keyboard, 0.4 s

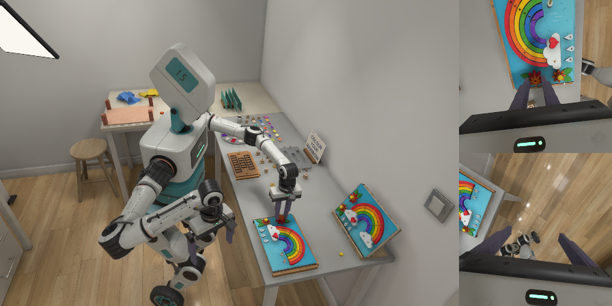R -41 832 593, 0 100 0, -81 0 -58, 128. L 253 1000 894, 0 100 0, -98 0 -22, 31. Base. Camera 1064, 1 59 81, 100 -2 0

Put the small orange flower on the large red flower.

L> f12 s1 x31
